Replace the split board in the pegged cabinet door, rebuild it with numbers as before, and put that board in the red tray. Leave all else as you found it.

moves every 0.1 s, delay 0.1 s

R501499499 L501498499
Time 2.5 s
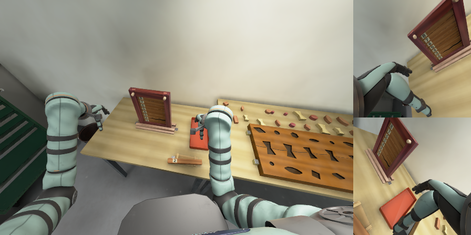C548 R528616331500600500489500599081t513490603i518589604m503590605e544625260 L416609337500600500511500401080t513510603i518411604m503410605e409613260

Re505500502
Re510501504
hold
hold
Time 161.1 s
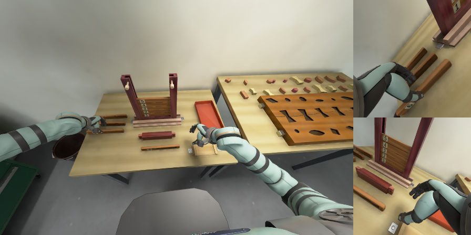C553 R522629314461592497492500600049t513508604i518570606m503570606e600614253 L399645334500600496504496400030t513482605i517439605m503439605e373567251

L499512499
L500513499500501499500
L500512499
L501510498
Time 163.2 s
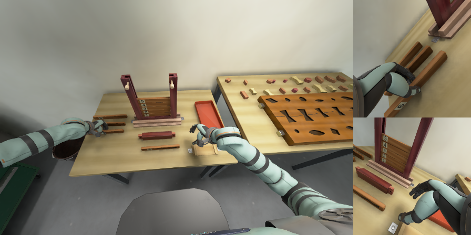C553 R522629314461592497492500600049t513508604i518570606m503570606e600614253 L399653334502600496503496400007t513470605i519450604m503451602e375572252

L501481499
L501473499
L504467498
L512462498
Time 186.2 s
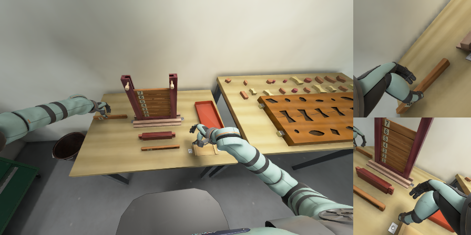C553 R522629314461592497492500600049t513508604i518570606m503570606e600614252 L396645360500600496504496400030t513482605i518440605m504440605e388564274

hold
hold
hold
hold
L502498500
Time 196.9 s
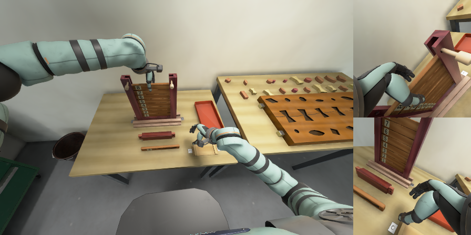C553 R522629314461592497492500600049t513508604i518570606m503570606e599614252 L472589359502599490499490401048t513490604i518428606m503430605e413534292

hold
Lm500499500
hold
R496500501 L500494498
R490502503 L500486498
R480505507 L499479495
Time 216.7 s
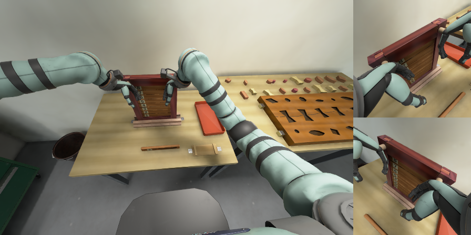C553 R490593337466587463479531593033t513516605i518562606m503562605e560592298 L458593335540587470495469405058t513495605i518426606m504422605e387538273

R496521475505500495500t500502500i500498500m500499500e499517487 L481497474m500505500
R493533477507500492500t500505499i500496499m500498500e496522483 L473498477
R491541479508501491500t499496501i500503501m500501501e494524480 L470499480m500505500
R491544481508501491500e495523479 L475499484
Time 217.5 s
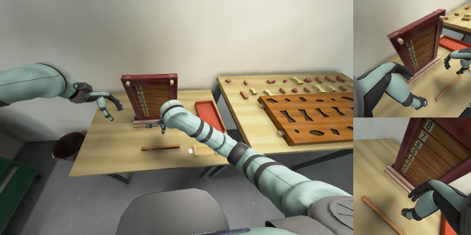C553 R485624319486597483486515598029t512519605i518561606m503561605e560609284 L442593320540587469494469405059t513497604i518425606m504424605e375535255

R493539482508501492500
R494531485507501493500e496504494
R496521489505500495500e496502498
R498511494
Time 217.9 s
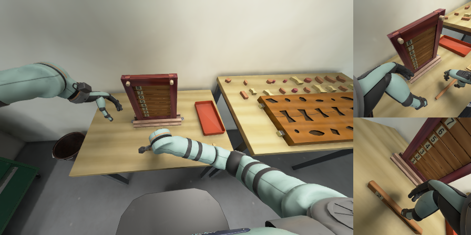C553 R482641311499600495489505599030t512518604i518561605m503561605e558613278 L442593320539586469494469405059t513497604i518425606m504424605e375535255

hold
R501499499500500500500
hold
hold
R501501499
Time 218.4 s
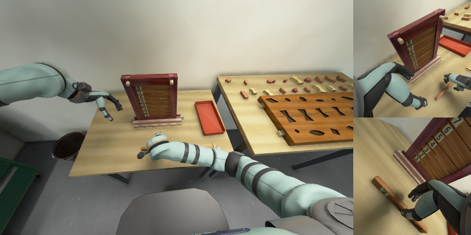C553 R481645310501600497488503599030t512518604i518561605m503561605e557614277 L442592320539586469494469405059t513497604i518425606m504424605e375535255

R501506499
R501511499
R501514500501499501500
R501514499
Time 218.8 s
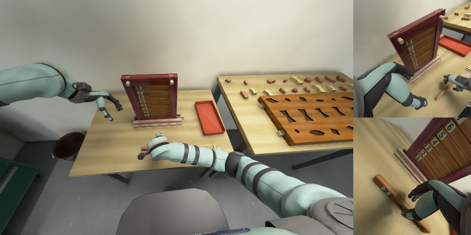C553 R481648310501600497488503599030t512518604i518561605m503561605e557614277 L442593320539586469494469405059t513497604i518425606m504424605e375535255

R502512499
R501507499
R501502500
hold
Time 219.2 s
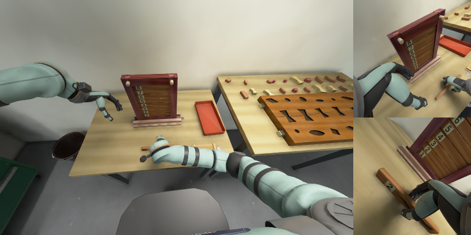C553 R481653310500600498487502599030t512518604i518561605m503561605e559614277 L442593320539586469494469405059t513497604i518425606m504424605e375535255

hold
Ri500499500m500499500
Rt500505501i501497501m500496501
Rt500507500i501493499m500493498
Rt500508500i501493499m500493498
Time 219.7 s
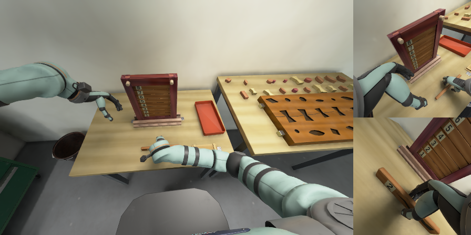C553 R481654310500600497487503599027t513520605i518559606m503559606e559614277 L442593320539586469494469405059t513497604i518425606m504424605e375535255

Rt501509499i500493498m500493497
Rt501509499i500493498m500493497
Rt502509499i499493498m500494498
Rt501509498i499494498m500494498
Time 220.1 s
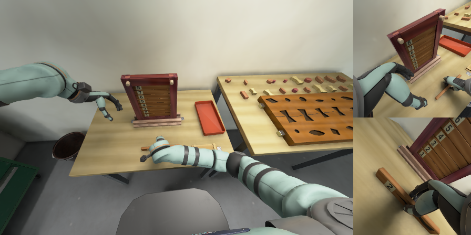C553 R481654310500600497487503599009t513529604i519551604m503551602e559614277 L442593320539586469494469405059t513497604i518425606m504424605e375535255

Rt501511497i499493497m501494497
hold
Rt500512497
Rm500496498
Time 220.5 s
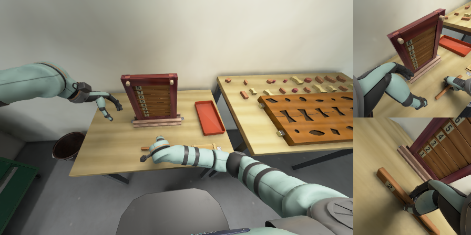C553 R481654310500600497487503599007t513529605i518549603m504548601e559614277 L442593320539586469494469405059t513497604i518425606m504424605e375535255

Rt500512496
R501497499
R501491499
R501483499e498497503
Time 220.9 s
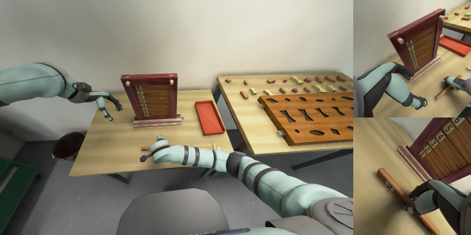C553 R481653310500600497487503599007t513529605i518549603m504548602e559614277 L442593320539586469494469405059t513497604i518425606m504424605e375535255

R502475500500499500500e499496505
R505472503500497500500
R515480510499492499500
R524490517499487499500
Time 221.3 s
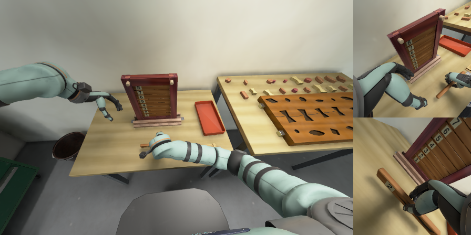C553 R483643311500600497484503599007t513529605i518549603m504548602e559613279 L442593320540586469494469405059t513497604i518425606m504424605e375535255

R529496521499484499500
R531497522499482499500
R531496522500482500500e540473515
R530496522500482500500
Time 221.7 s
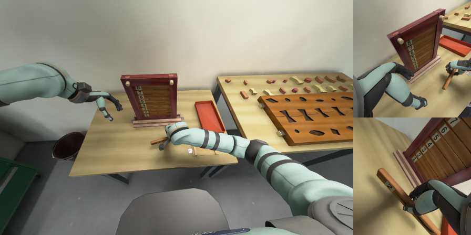C553 R496642321503600496459505591007t513529605i518549603m504548602e575605286 L442593320539586469494469405059t513497604i518425606m504424605e375535255

R530497522499482499500
R530497522499483499500
R531497522499483500500
R531497522499482499500
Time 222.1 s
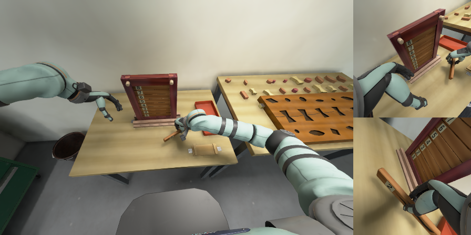C553 R509641331505600496436506577007t513529605i518549603m504548602e590594289 L442593320539586469494469405059t513497604i518425606m504424605e375535255

R530497522499482499500
R530497521499482499500
R530496521500482499500
R530497522500483499500
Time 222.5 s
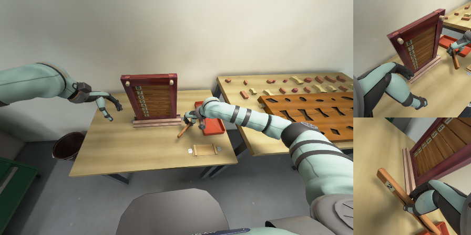C553 R522640341507600496418508556007t513529605i518549603m504548602e599584290 L442593320539587469494469405059t513497604i518425606m504424605e375535255

R530497522499482499500
R530497521499482499500
R530496522500482499500
R530496521500482499500
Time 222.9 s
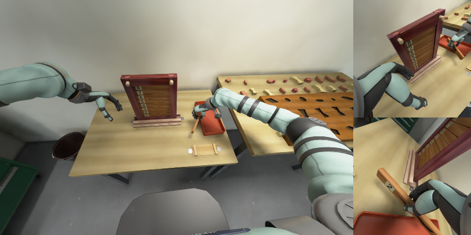C553 R536639351509600497406509533007t513529605i518549603m504548602e600579292 L442593320539587469494469405059t513497604i518425606m504424605e375535255

R528497519500483499500
R524497518500485499500
R518497513500488499500
R512497508500492499500
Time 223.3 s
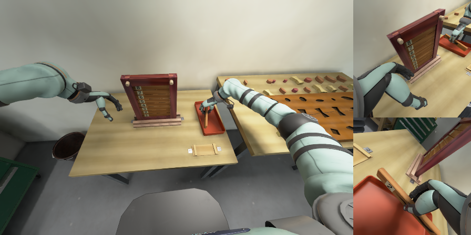C553 R547639360510600499401510509007t513529605i518549603m504548602e595579295 L442593320539587469494469405059t513497604i518425606m504424605e375535255

R506498503
R502498500
hold
R500498499500500500500
hold
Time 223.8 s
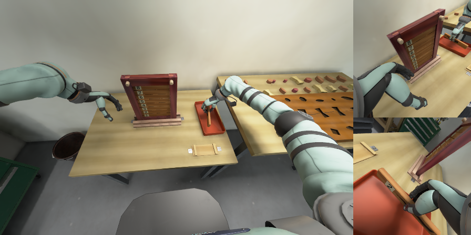C553 R550638362511599499401511504007t513529605i518549603m504548602e593578297 L442593320539587469494469405059t513497604i518425606m504424605e375535255

hold
R500502500499500497500
R500507501498500495500
R499515501498500495500
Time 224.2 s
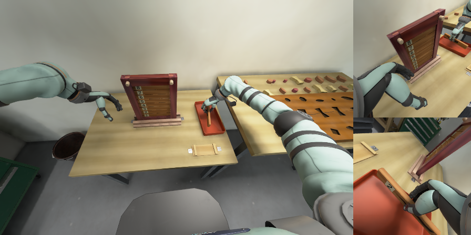C553 R550639362512599499401512504007t513529605i518549603m504548602e591578298 L441593320539587469494469405059t513497604i518425606m504424605e375535255

R500522501499500495500
R500521500
R500517499
R500513498
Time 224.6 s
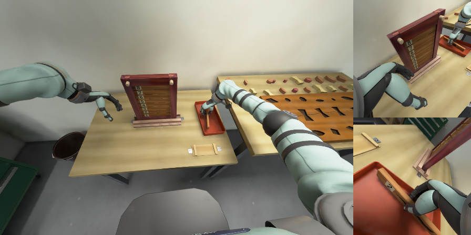C553 R550648363518598496402518503007t513529605i518549603m504548602e585581299 L442593320539587469494469405059t513497604i518425606m504424605e375535255

R500509498
hold
hold
hold
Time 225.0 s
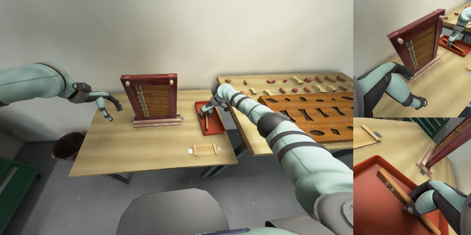C553 R550653363518598497402519503007t513529605i518549603m504548601e582583300 L442593320539587469494469405059t513497604i518425606m504424605e375535255

Rt500509497i500496498m500497498
Rt500503499i500499499m500499499
Rt500499500i500501500m500501500
Rt500499500i500501500m500501500
R500490499t500498500i500502501m500502501
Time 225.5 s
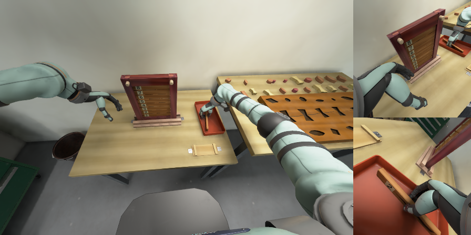C553 R550653363518598497402519503009t513528605i518550603m503549601e582583300 L442593320539587469494469405059t513497604i518425606m504424605e375535255

R500481499t500498500i500503501m500503501
R501471498t500493500i500506501m500507501
R500463498t500491500i500509501m500509502
R500457499m500508502
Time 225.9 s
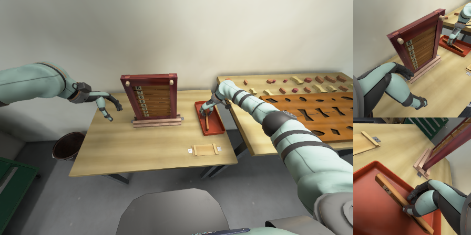C553 R550646363519598497402519503015t513525605i518553604m503552602e586580299 L442593320539586469494469405059t513497604i518425606m504424605e375535255

R500455499i500504501m500504502
R500464499e507481503
R500476499m500501501
R500487499
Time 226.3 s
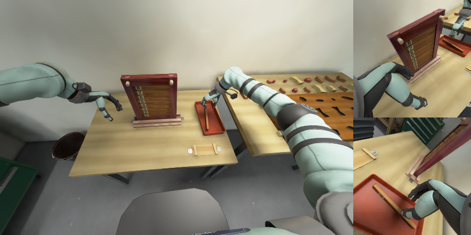C553 R550628363519598497402519503030t513518605i518560605m503560605e592572300 L442593320539586469494469405059t513497604i518425606m504424605e375535255

R501495499
hold
hold
hold
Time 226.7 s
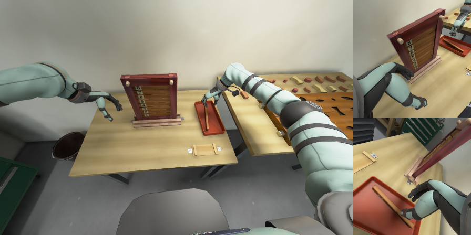C553 R550625363519598497402519503030t513518605i518560605m503560605e593570300 L442593320539586469494469405059t513497604i518425606m504424605e375535255

hold
hold
hold
hold
